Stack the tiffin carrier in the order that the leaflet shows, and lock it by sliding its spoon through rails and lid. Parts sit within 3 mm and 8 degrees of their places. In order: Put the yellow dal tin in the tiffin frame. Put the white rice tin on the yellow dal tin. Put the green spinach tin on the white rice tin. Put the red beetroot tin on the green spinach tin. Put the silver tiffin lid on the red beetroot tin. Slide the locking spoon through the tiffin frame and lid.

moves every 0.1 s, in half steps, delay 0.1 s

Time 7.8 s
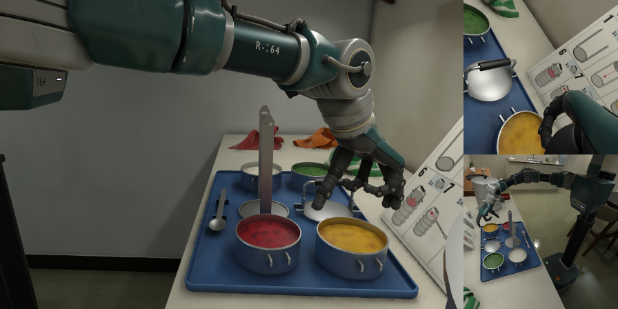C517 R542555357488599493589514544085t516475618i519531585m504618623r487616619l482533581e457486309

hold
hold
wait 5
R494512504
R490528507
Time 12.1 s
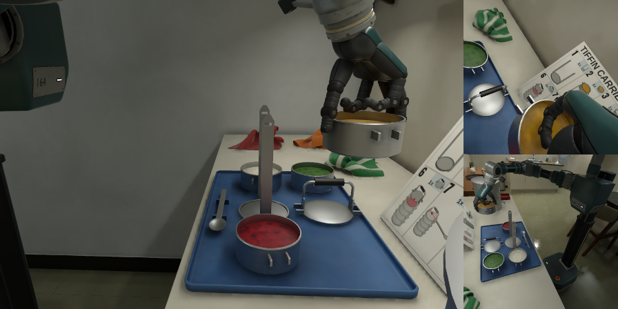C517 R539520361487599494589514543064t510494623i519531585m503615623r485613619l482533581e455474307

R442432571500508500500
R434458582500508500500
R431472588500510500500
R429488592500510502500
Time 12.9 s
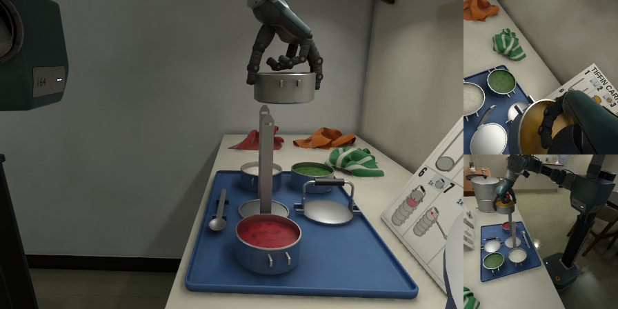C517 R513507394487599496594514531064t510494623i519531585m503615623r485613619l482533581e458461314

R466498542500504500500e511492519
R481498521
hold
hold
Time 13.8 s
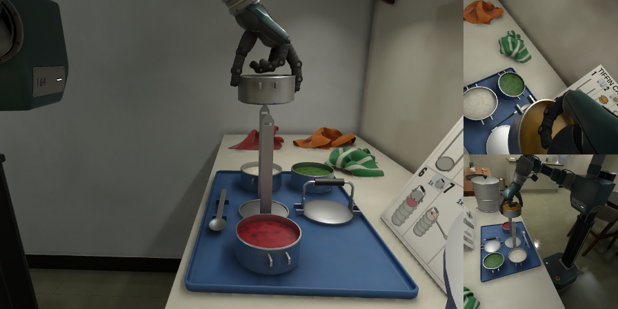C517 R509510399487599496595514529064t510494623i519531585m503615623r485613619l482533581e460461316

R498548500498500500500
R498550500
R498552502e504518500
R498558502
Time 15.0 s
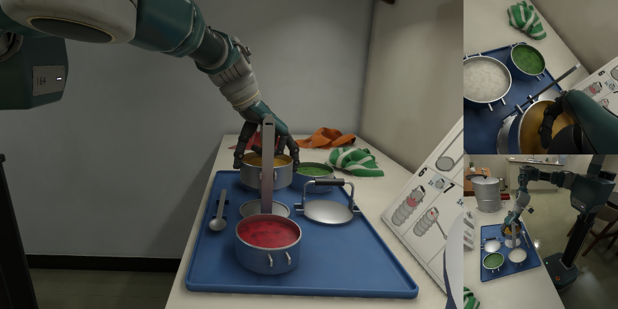C517 R509553399486599496594515530064t510495623i519531585m503615623r485613619l482533581e464481317

R500558500
R498540500
R498526502
R496520502
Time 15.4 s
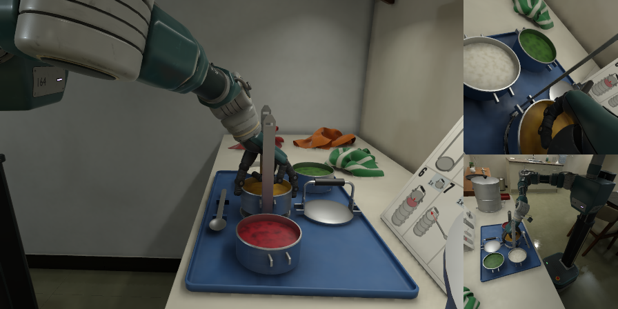C517 R509566398486599496594515530064t510495623i519531585m503615623r485613619l482533581e464488319

R498510502
hold
hold
Rt511488498m500503499r499505498
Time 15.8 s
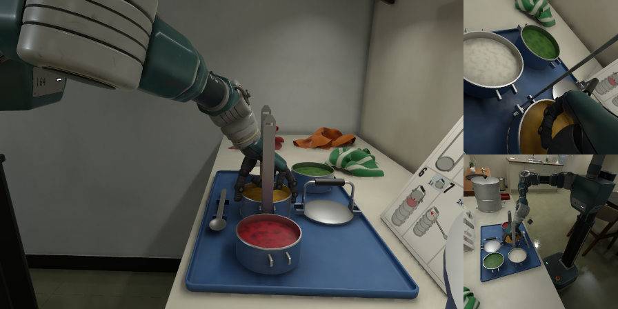C517 R509569399486599496594514530064t510495623i519531585m503615623r485613619l482533581e464489319

Rt511485497m500505499r499507497
Rt511485496m500506499r499510496
Rt503484493m500503500r500503499
Rt497490495m501499500r501497502
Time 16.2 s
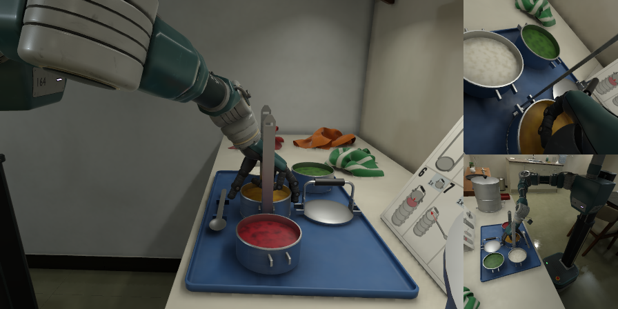C517 R509569399486599496594514530080t520481621i519531585m503620623r484620616l482533581e464490319

R498500500t495495497r502495503
Rt495497498
Rt498500500m501499501r501498501
Rr501498501
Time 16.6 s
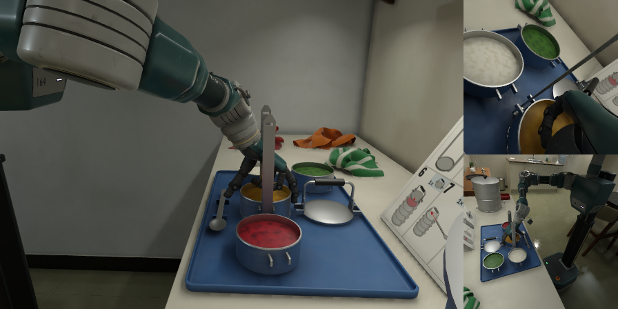C517 R509569398486599496594514530086t517474617i519531585m504619623r486617618l482533581e464490319

Rr501497501
Rr501497501
Rr501497501
Rr500498501
R498492502t499499499
R500476504r499500500
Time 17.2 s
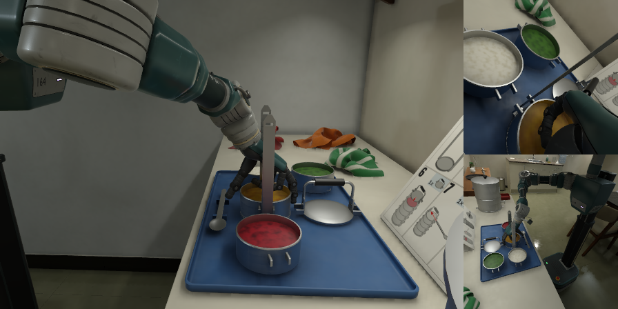C517 R509569398486599496594514530084t516476618i519531585m504618624r487614619l482533581e464490319

R500452504r499501500e500472496
R500426502r499502499e500458496
R498404502t500501501r500501499e497450488
R496392502
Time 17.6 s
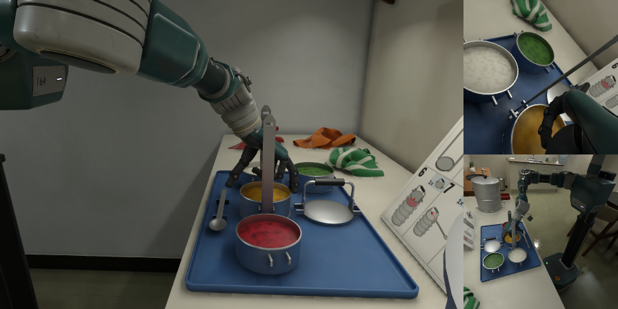C517 R509561399486599496594514530085t515475617i519531585m504618624r486615619l482533581e464485319

R496384504t500499500r501500500
R496386504500502500500e494446498
R499386512500504502500e496442504
R499388522500508502500
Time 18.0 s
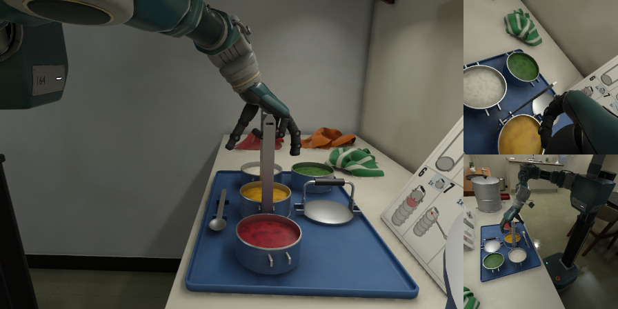C517 R509539399487599496595514529081t516478619i519531585m504618624r487615618l482533581e463474316

R500396538500516500500
R499410556500526500500
R502432572498534500500
R502458580498536500500e531460590
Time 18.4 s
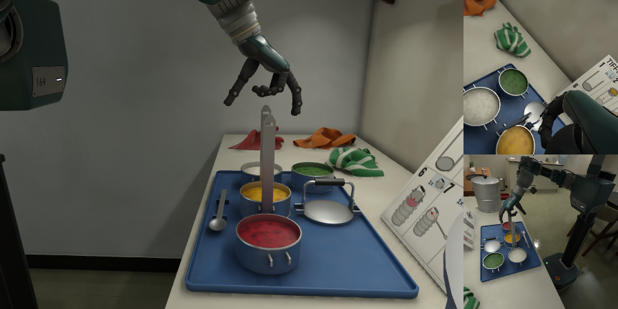C517 R510519405486599498597514519084t516476618i519531585m504618624r487615618l482533581e465464323

R504482582500538500500
R504498578500538500500
R504518578500538500500
R502540578498538500500
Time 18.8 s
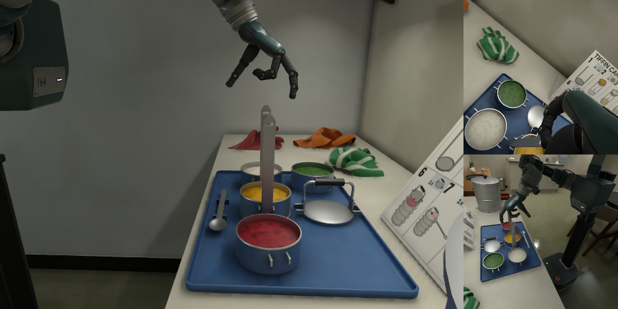C517 R511513421486599501599514493084t516476618i519531585m504618624r487615618l482533581e471458342

R502566570498534500500
R503588556500526500500e516542573
R502604536500518498500e513550551
R501610520500510498500e510554532
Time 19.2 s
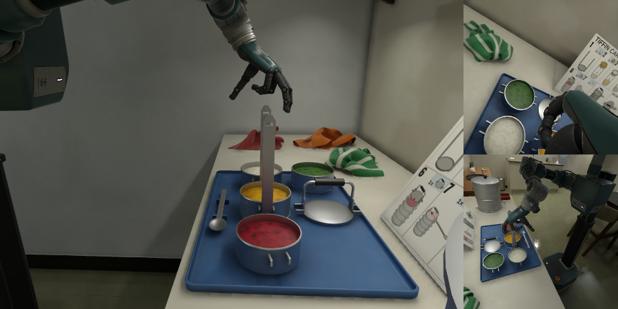C517 R512525435486599504594515470084t516475618i519531585m504618624r487615618l482533581e475463360

R499608510
R498602502
R498586500
R498562500
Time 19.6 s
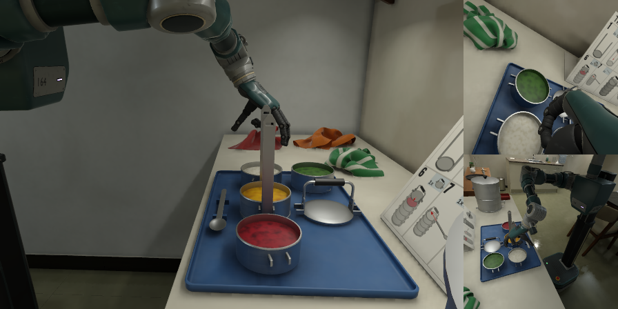C517 R513547437487599504593514466084t516475618i519531585m504618624r487615618l482533581e476475365

R498536502
hold
hold
hold
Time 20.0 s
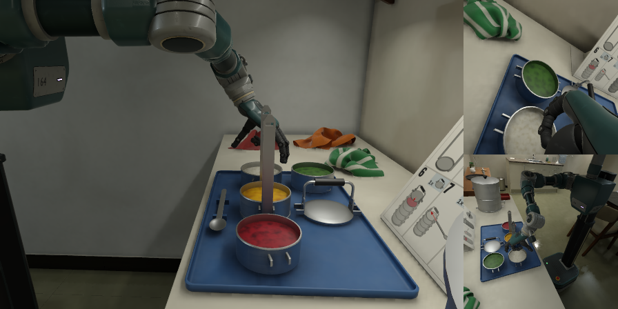C517 R512556437487599504593514466084t516475618i519531585m504618624r487615618l482533581e477480366

hold
R506504500
R512512499
R512528499e501512510
R504542500
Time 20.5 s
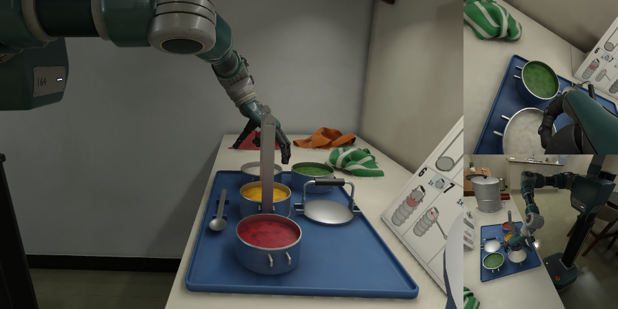C517 R514557437487599504593514466084t516475618i519531585m504618624r487615618l482533581e477481366

R500548502
R498548502
R498540502
R496530500
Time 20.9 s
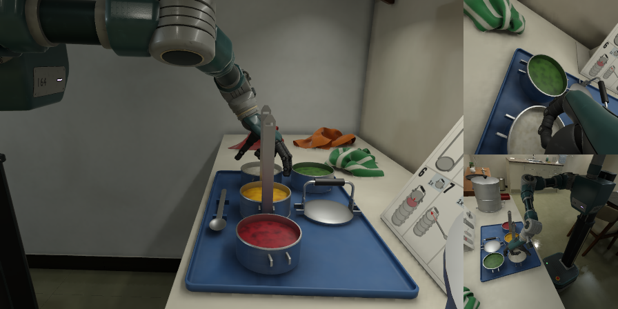C517 R515566437487599504593514466084t516475618i519531585m504618624r487615618l482533581e476485367

R498516500
hold
hold
hold
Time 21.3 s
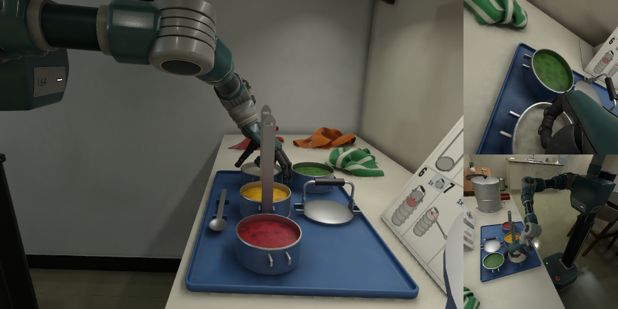C517 R515570437487599504593514466084t516475618i519531585m504618624r487615618l482533581e476488368

Rt500509504m500489503r500489503
Rt499516506m500488503r500489504
Rt497519506m500490502r500490503
Rt496526505m499493500r500493501
Rt493532504m499491501r501493501
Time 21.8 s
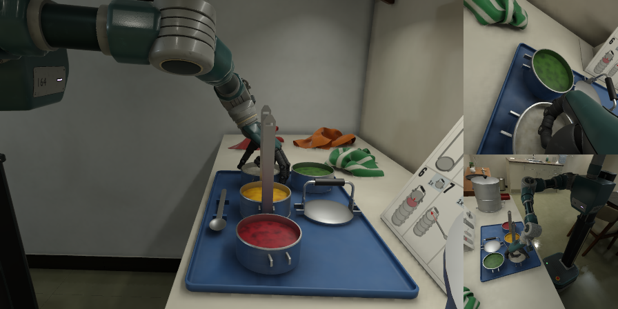C517 R514570437487599505593514467071t515484622i519531585m504610626r487606621l482533581e476488368

Rt491532503
Rt491532502
Rt492532501
R498500500500500498500m501486503r502487503
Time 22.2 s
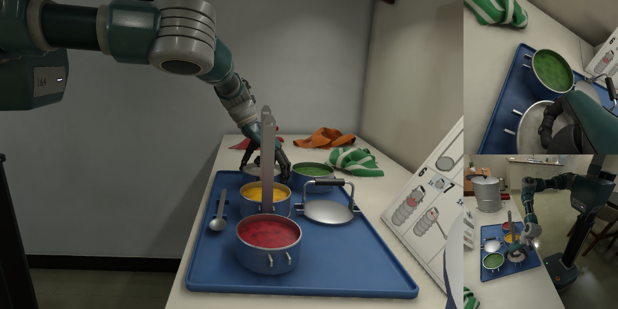C517 R514570437486599505593514466066t510492623i519531585m503614624r486611619l482533581e476488368

Rt497530501
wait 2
R498500500
R498492500
R498480500
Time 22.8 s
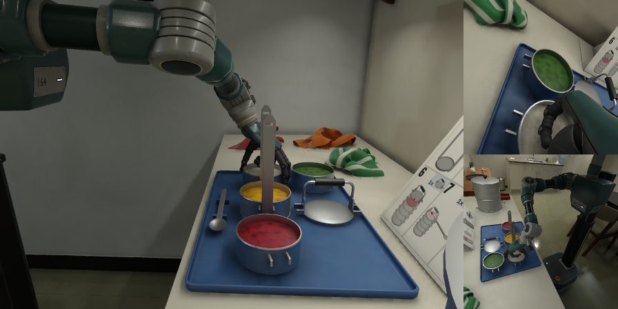C517 R514570437487599505593514466064t509494623i519531585m503615624r486612619l482533581e476488368

R498454500e502472494
R498428502e504454494
R498402502
R496388502
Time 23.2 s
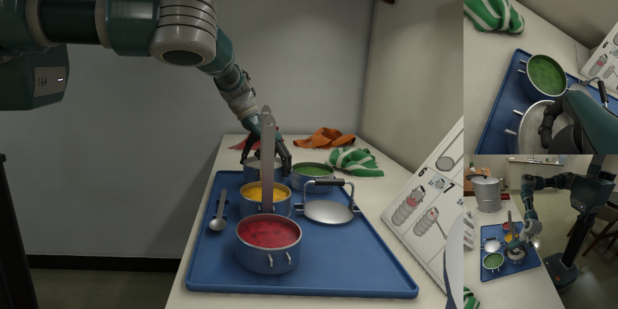C517 R515563437487599505593514466064t509494623i519531585m503615624r486613619l482533581e477483366

R496378502
R496378502e493436490
R496380502e492436494
R496380500e490438497
